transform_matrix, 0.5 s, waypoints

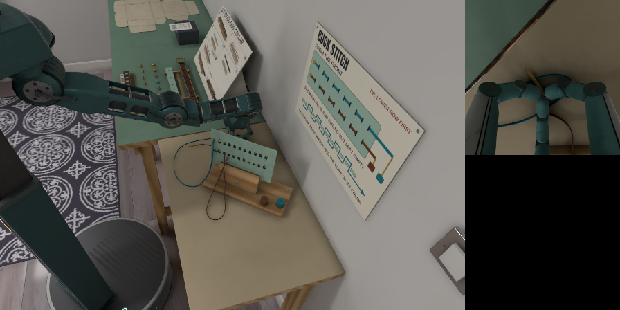R 556 -272 -2, 0 0 -100, -32 -95 0, 9, tips 0 -12 136, 11 6 136, -11 6 136. Base. Camera -194 -753 889, 56 37 -74, 59 -81 4
matrix: 0.949 -0.315 0.002 0.556 -0.315 -0.949 -0.003 -0.272 0.003 0.003 -1.000 -0.002; gripper: 0.009; thumb: 0.000 -0.012 0.136; index: 0.011 0.006 0.136; middle: -0.011 0.006 0.136
base: 0.000 0.000 0.000

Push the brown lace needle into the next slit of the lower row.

matrix: 0.949 -0.316 -0.001 0.555 -0.316 -0.949 -0.002 -0.271 0.000 0.002 -1.000 -0.004; gripper: 0.000; thumb: 0.000 -0.004 0.136; index: 0.011 0.005 0.136; middle: -0.004 0.002 0.137
